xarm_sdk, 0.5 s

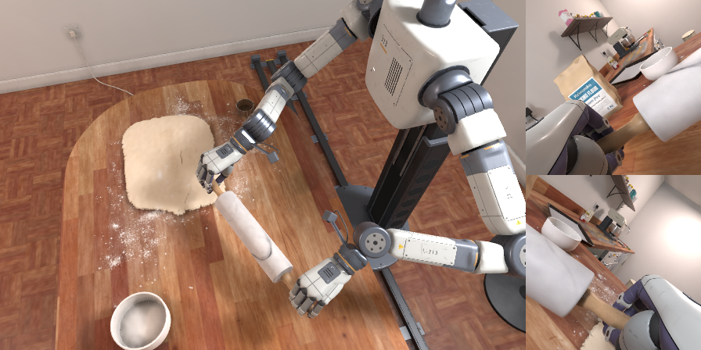R 666 104 77, 43 16 -89, 83 32 46, 0, tips 15 42 122, 20 51 124, 3 45 121, -12 50 119, -28 50 109. L 530 465 75, 43 16 -89, -83 -31 -46, 0, tips 16 -42 121, 20 -52 124, 5 -47 122, -12 -53 119, -28 -51 109. Camera 674 707 949, -15 -56 -81, -96 27 -1
right.set_servo_cartesian([665.9, 104.3, 76.7, 152.8, 0.1, 110.7])
right.set_gripper_position(0)
right.move_thumb(15.2, 41.6, 121.7)
right.move_index(20.5, 51.2, 124.0)
right.move_middle(3.5, 45.5, 121.3)
right.move_ring(-11.9, 50.2, 119.2)
right.move_little(-28.1, 49.8, 108.5)
left.set_servo_cartesian([530.1, 465.4, 75.1, -152.8, -0.3, -69.6])
left.set_gripper_position(0)
left.move_thumb(16.1, -41.9, 121.0)
left.move_index(20.4, -51.8, 124.0)
left.move_middle(4.7, -46.5, 121.7)
left.move_ring(-11.7, -53.2, 119.5)
left.move_little(-28.1, -51.1, 109.5)

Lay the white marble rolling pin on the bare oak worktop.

right.set_servo_cartesian([637.4, 192.2, 40.6, 153.7, -0.2, 114.8])
right.move_thumb(17.4, 70.7, 107.2)
right.move_index(19.3, 30.2, 113.0)
right.move_middle(5.5, 37.5, 115.3)
right.move_ring(-11.5, 48.3, 118.2)
right.move_little(-25.7, 48.6, 107.8)
left.set_servo_cartesian([476.1, 542.5, 41.2, -153.8, 0.2, -65.2])
left.move_thumb(20.6, -74.6, 101.2)
left.move_index(19.3, -31.2, 113.6)
left.move_middle(5.0, -42.1, 119.3)
left.move_ring(-11.7, -52.2, 119.5)
left.move_little(-27.5, -49.9, 109.5)
